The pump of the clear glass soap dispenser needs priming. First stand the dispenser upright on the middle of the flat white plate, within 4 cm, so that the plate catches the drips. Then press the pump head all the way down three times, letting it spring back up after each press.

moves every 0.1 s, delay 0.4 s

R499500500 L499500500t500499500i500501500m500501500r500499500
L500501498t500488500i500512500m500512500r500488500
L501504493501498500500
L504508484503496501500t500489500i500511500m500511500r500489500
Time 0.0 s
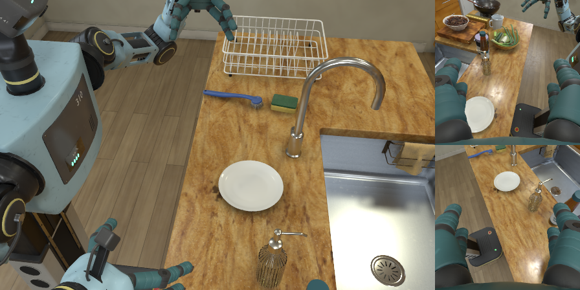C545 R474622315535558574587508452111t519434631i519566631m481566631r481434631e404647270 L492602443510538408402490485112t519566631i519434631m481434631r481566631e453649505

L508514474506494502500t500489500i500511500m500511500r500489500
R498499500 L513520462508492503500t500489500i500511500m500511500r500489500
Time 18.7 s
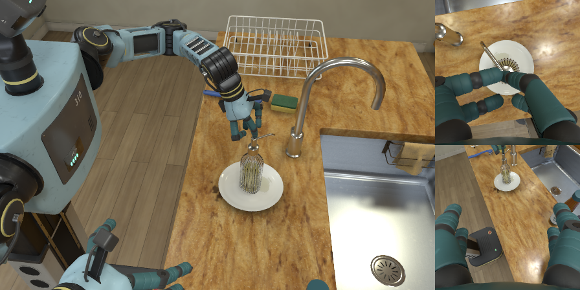C545 R473622315535558574587508452111t519434631i519566631m481566631r481434631e404647270 L524670429541591489472501404000t501497632i519487606m481488605r481513606e466640500

L467452511t500493498
L460454513t500491497
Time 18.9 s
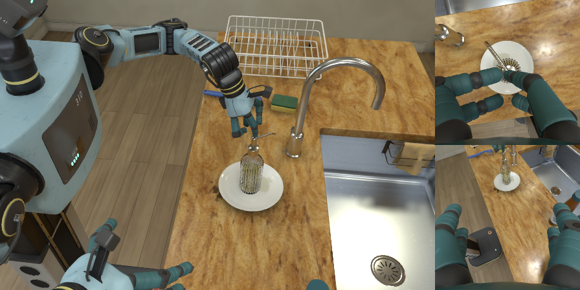C545 R474622315535558574587508452111t519434631i519566631m481566631r481434631e404647270 L524667429541591489472500404001t501504634i519487606m481488605r481513606e466639500

L460460513t500493498
L466467511
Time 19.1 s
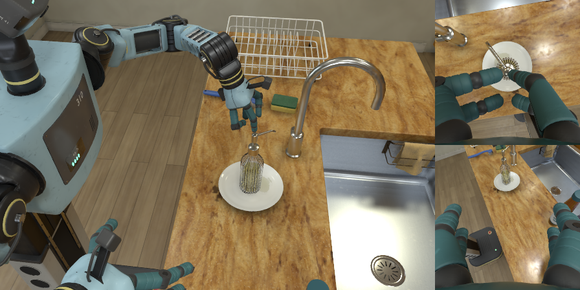C545 R474622315535558574587508452111t519434631i519566631m481566631r481434631e404647270 L523660430541591489472500404006t501509635i519487606m481488605r481513606e467637500

L475477508
L484485506500501501500e495490505
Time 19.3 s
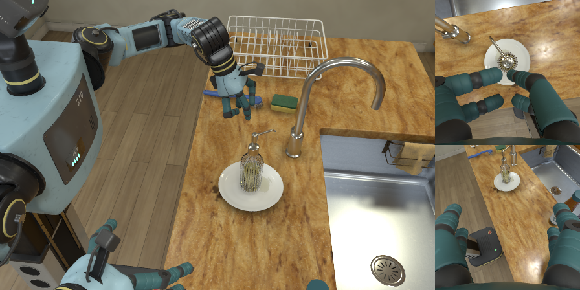C545 R474622315535558574587508452111t519434631i519566631m481566631r481434631e404647270 L517652432541590488472500404002t501505634i519487606m481488605r481513606e466634502

L491492504e496493504
L495496502e498495502
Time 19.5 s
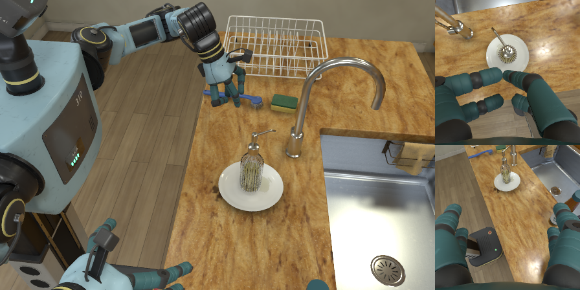C545 R473622315535558574587508452111t519434631i519566631m481566631r481434631e404647270 L510645434541590488472500404000t501500633i519487606m481488605r481513606e464631504

hold
hold
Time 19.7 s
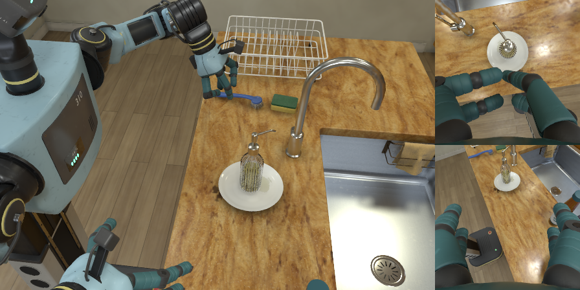C545 R473622315535558574587508452111t519434631i519566631m481566631r481434631e404647270 L506641435541590488472500404000t501500632i519487606m481488605r481513606e463628505

hold
Lt500501500i500500501m500499501r500500501
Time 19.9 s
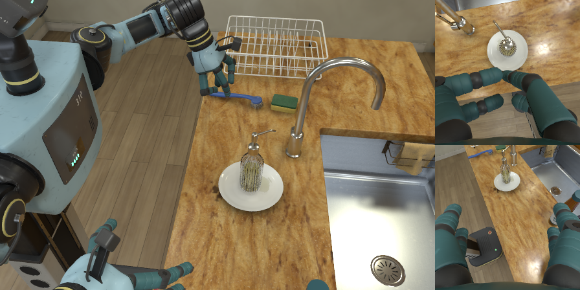C545 R474622315535558574587508452111t519434631i519566631m481566631r481434631e404647270 L505640436541591488471500404000t501500632i519487606m481488605r481513606e462627506

Lt504513504i500493511m500492511r500507511
Lt507534506i500475523m500474523r500525523
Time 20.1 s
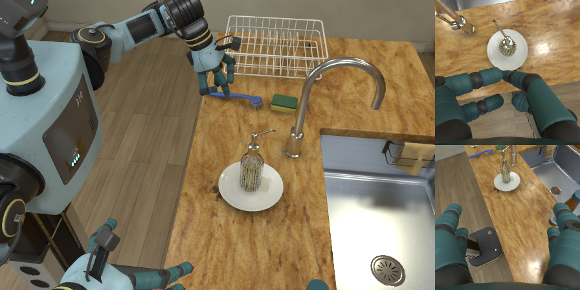C545 R474622315535558574587508452111t519434631i519566631m481566631r481434631e404647270 L505640436541591488471500404000t501500632i519487606m481488605r481513606e462627506

Lt514554502i500456525m500456525r500544525
Lt513552496i500454516m500454516r500546516
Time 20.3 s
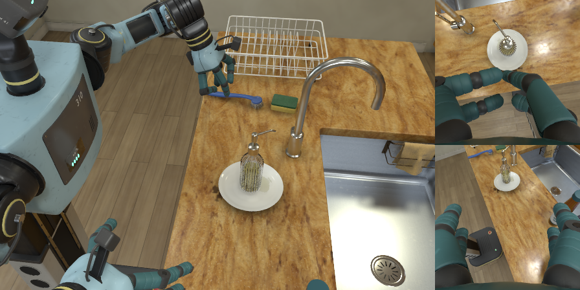C545 R474622315535558574587508452111t519434631i519566631m481566631r481434631e404647270 L505640436540591488471500404000t501500632i519487606m481488605r481513606e462626506

hold
Lt505518494i500482499m500482500r500518499
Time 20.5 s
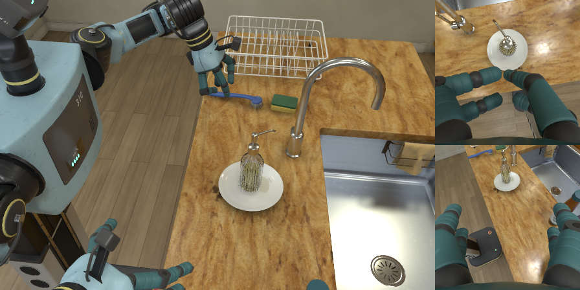C545 R474622315535558574587508452111t519434631i519566631m481566631r481434631e404647270 L505640436540591488471500404005t503506634i519484611m481484610r481516611e462626506

Lt503507497i500493499m500493499
hold
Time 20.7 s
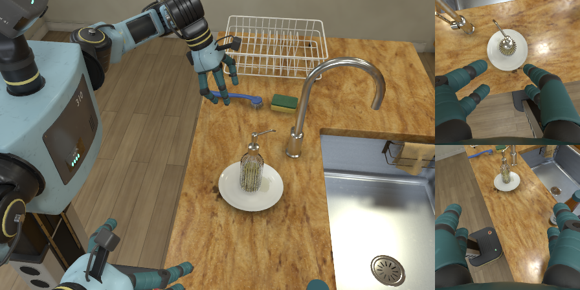C545 R474622315535558574587508452111t519434631i519566631m481566631r481434631e404647270 L505640436540591488471500404064t511539638i519459630m481459630r481541630e462626506

hold
hold
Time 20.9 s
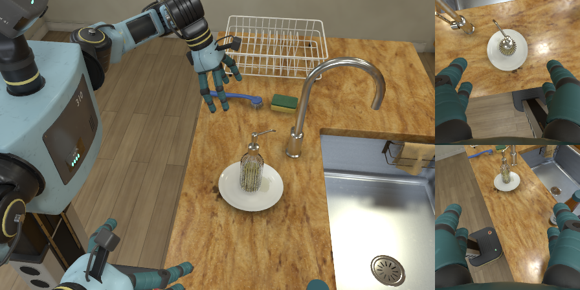C545 R474622315535558574587508452111t519434631i519566631m481566631r481434631e404647270 L505640436540591488471500404107t517561633i519438632m481438632r481562632e462626506

hold
hold
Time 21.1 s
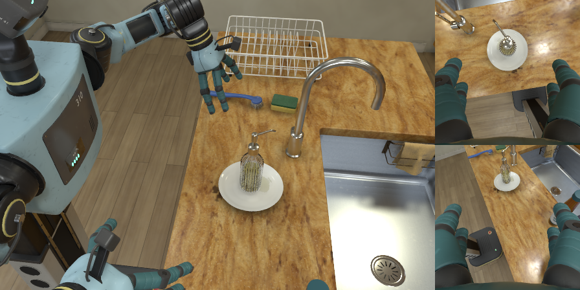C545 R474622315535558574587508452111t519434631i519566631m481566631r481434631e404647270 L505640436540591488471500404112t518565631i519434631m481434631r481566631e462626506

hold
hold
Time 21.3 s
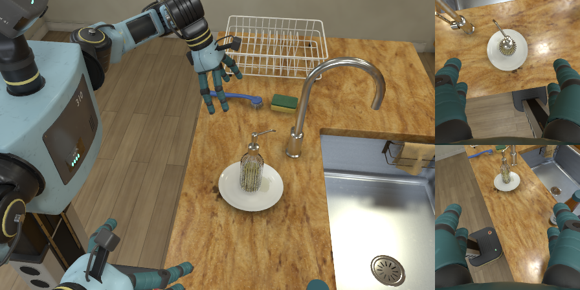C545 R474622315535558574587508452111t519434631i519566631m481566631r481434631e404647270 L505640436540591488471500404112t519566631i519434631m481434631r481567631e462626506

hold
hold
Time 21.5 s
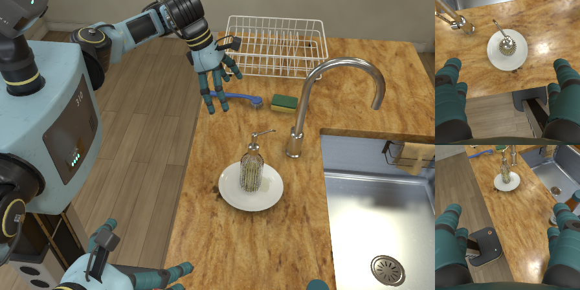C545 R474622315535558574587508452111t519434631i519566631m481566631r481434631e404647270 L505640436540591488471500404112t519566631i519434631m481434631r481567631e462626506

hold
hold
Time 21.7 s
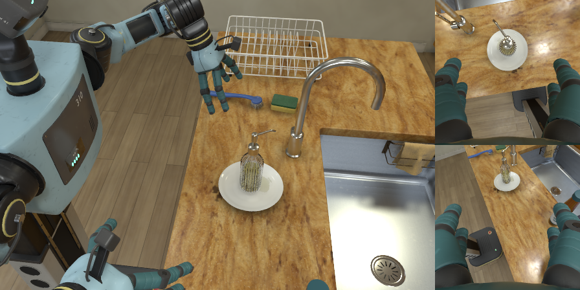C545 R474622315535558574587508452111t519434631i519566631m481566631r481434631e404647270 L505640436540591488471500404112t519566631i519434631m481434631r481567631e462626506

hold
hold
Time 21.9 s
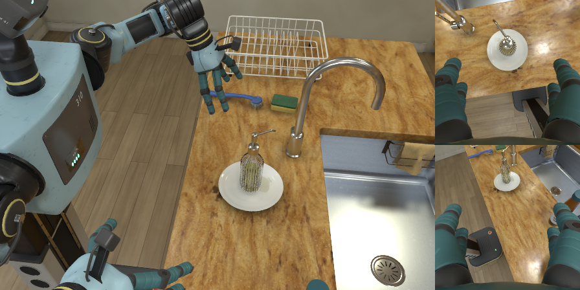C545 R474622315535558574587508452111t519434631i519566631m481566631r481434631e404647270 L505640436540591488471500404112t519566631i519434631m481434631r481567631e462626506

hold
hold
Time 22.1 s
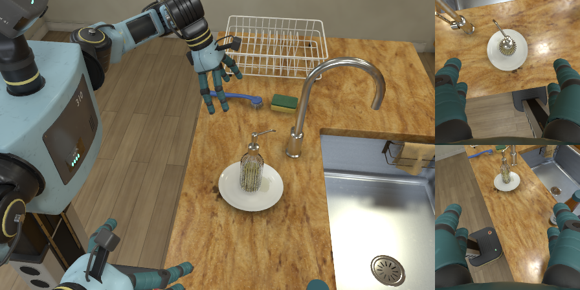C545 R474622315535558574587508452111t519434631i519566631m481566631r481434631e404647270 L505640436540591488471500404112t519566631i519434631m481434631r481567631e462626506

hold
hold
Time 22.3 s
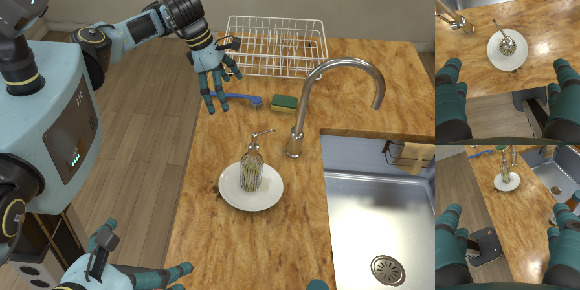C545 R474622315535558574587508452111t519434631i519566631m481566631r481434631e404647270 L505640436540591488471500404112t519566631i519434631m481434631r481567631e462626506

done
